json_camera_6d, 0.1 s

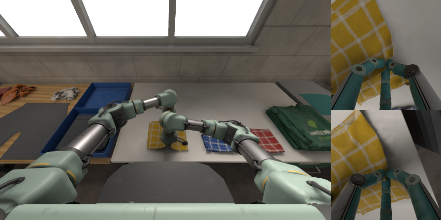R 19 205 656, -1 66 75, -87 36 -33, 2, tips 0 -8 147, 7 6 147, -9 6 147. L 21 84 761, 0 63 78, 2 -78 63, 2, tips 0 7 148, 9 -5 147, -8 -6 147. Base. Head 0 49. Camera 1501, 0 -66 -75
{"right": {"position": [0.019, 0.205, 0.656], "rotation": [0.490, 0.656, -0.574, -0.872, 0.364, -0.327], "gripper": 0.002, "thumb": [0.000, -0.008, 0.147], "index": [0.007, 0.006, 0.147], "middle": [-0.009, 0.006, 0.147]}, "left": {"position": [0.021, 0.084, 0.761], "rotation": [-1.000, -0.015, 0.014, 0.021, -0.777, 0.629], "gripper": 0.002, "thumb": [0.000, 0.007, 0.148], "index": [0.009, -0.005, 0.147], "middle": [-0.008, -0.006, 0.147]}, "base": [0.000, 0.000, 0.000], "head": [0.000, 0.849]}

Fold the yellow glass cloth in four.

{"right": {"position": [0.019, 0.192, 0.640], "rotation": [0.490, 0.655, -0.576, -0.872, 0.364, -0.328], "gripper": 0.027, "thumb": [0.000, 0.016, 0.131], "index": [-0.023, -0.013, 0.122], "middle": [0.019, -0.011, 0.123]}, "left": {"position": [0.022, 0.070, 0.747], "rotation": [-1.000, -0.016, 0.014, 0.021, -0.776, 0.631], "gripper": 0.029, "thumb": [0.000, -0.019, 0.130], "index": [-0.022, 0.013, 0.122], "middle": [0.020, 0.011, 0.123]}, "base": [0.000, 0.000, 0.000], "head": [0.000, 0.849]}
